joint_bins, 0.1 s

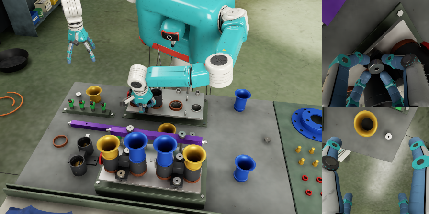R joints 97 67 -84 106 -75 84 -33, 450 -248 220, 1 0 -100, 2 -100 0, 126, tips 0 -73 123, 72 0 123, 0 72 123, -72 0 123. L joints 80 37 -78 85 -75 82 -1, 437 92 86, -28 -14 -95, 46 -89 -1, 29, tips 0 23 123, 21 0 121, 0 -20 122, -20 0 121. Torso joints 432. Base. Camera 1107 670 916, -58 -43 -69, -59 80 0

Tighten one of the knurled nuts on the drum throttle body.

128 128 128 128 128 128 128 255 128 128 128 128 128 128 128 128 128 128 128 128 126 133 128 135 126 120 153 56 128 126 129 128 128 129 128 128 128 128 128 129 128 128 128 128
